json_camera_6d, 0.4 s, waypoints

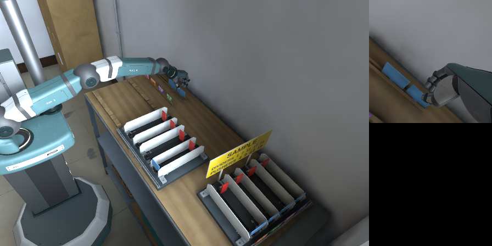R -18 -208 1407, 5 63 77, 81 -48 34, 14, tips 15 32 124, 24 62 125, 6 62 125. Base. Camera 948, 7 -70 -72
{"arm": {"position": [-0.018, -0.208, 1.407], "rotation": [-0.590, -0.605, 0.536, 0.806, -0.483, 0.343], "gripper": 0.014, "thumb": [0.015, 0.032, 0.124], "index": [0.024, 0.062, 0.125], "middle": [0.006, 0.062, 0.125]}, "base": [0.000, 0.000, 0.000]}

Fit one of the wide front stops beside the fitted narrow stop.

{"arm": {"position": [-0.020, -0.187, 1.429], "rotation": [-0.595, -0.601, 0.533, 0.802, -0.482, 0.352], "gripper": 0.014, "thumb": [0.015, 0.032, 0.124], "index": [0.024, 0.062, 0.125], "middle": [0.006, 0.061, 0.125]}, "base": [0.000, 0.000, 0.000]}
